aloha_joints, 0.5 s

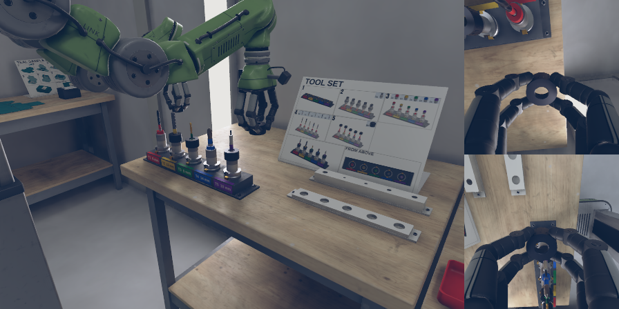R joints 8 -33 75 70 120 147 -66, 422 -248 201, 0 0 -100, -100 2 0, 18, tips 19 -17 146, 18 17 145, -18 17 145, -18 -17 145. L joints 0 12 19 85 113 156 15, 524 195 172, 0 0 -100, 15 99 0, 21, tips 19 18 146, 18 -19 146, -18 -16 145, -18 17 145. Torso joints 827. Base. Camera -160 -694 425, 68 63 -38, 67 -75 -4
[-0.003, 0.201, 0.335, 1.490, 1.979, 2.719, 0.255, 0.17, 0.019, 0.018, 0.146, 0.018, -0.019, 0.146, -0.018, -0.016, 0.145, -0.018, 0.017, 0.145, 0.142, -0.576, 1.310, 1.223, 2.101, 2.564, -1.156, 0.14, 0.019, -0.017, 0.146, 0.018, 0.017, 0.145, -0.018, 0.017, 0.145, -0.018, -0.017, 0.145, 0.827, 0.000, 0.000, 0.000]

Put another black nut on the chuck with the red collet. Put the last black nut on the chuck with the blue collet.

[-0.041, -0.166, 0.854, 1.379, 1.820, 2.888, 0.522, 0.05, 0.018, 0.003, 0.139, 0.018, 0.004, 0.136, -0.018, 0.003, 0.137, -0.018, -0.003, 0.137, -0.069, -0.558, 1.357, 1.156, 2.117, 2.555, -1.328, 0.03, 0.018, -0.002, 0.140, 0.018, -0.003, 0.136, -0.018, -0.004, 0.137, -0.018, 0.004, 0.136, 0.827, 0.000, 0.000, 0.000]
